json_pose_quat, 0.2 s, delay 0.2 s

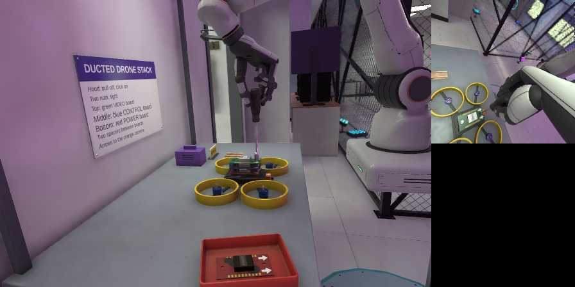R 492 72 1142, 1 0 -100, -74 -67 -1, 23, tips 21 44 176, 33 88 178, 9 89 178, -14 60 80, -31 60 72. Base. Camera 383 887 1215, 28 -93 -25, -96 -27 -8
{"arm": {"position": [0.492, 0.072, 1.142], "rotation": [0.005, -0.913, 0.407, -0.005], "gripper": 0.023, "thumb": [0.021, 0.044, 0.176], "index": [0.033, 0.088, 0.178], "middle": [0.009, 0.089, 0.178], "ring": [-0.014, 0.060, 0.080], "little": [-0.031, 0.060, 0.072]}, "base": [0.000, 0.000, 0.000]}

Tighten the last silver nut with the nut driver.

{"arm": {"position": [0.491, 0.071, 1.140], "rotation": [0.006, -0.663, 0.749, 0.001], "gripper": 0.008, "thumb": [0.023, 0.060, 0.171], "index": [0.032, 0.079, 0.175], "middle": [0.008, 0.081, 0.175], "ring": [-0.015, 0.061, 0.080], "little": [-0.031, 0.059, 0.072]}}
